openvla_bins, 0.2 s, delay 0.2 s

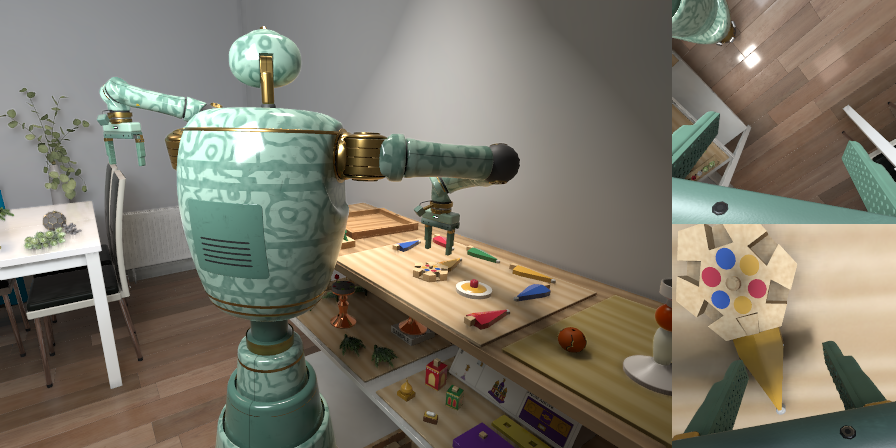R 325 76 1297, 0 96 29, -64 -22 73, 68. L -669 -200 1306, 0 96 28, -94 -9 32, 110. Base. Camera 1372, 0 -96 -28

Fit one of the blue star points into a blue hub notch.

106 119 168 128 131 129 157 128 128 128 128 128 128 255 128 128 128
